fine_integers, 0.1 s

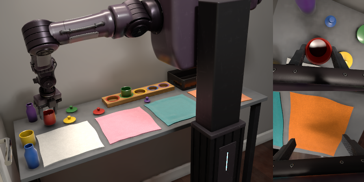R 260 -341 154, 0 5 -100, 22 -97 -5, 110. L 432 523 63, 33 9 -94, 26 -97 0, 57. Base. Camera -757 625 646, 83 -39 -41, -45 -89 -7
25984,-34056,15425,-30742,-3439,-155,11000,43250,52329,6292,-30193,-3992,-5344,5691,0,0,0

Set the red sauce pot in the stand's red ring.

25958,-34099,15421,-30733,-3439,-162,11000,43542,50394,8602,-30263,-3734,-5341,5314,6,-1,-1
